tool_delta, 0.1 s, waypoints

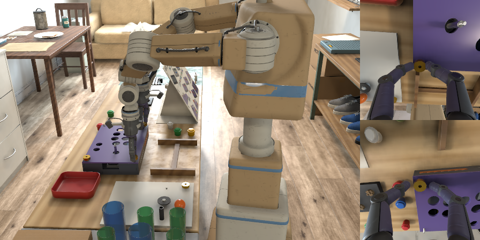R -163 675 1416, 0 100 0, -16 0 -99, 38, tips 0 -28 146, 0 27 147. L -176 675 1146, -1 100 0, -4 0 100, 20, tips 0 18 146, 0 -18 146. Base. Camera 749, -1 43 90, 100 2 0

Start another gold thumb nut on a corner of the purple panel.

R500500500500500501501t500500500i500500500 L497501501500499578486t500488495i500517493 B500500500
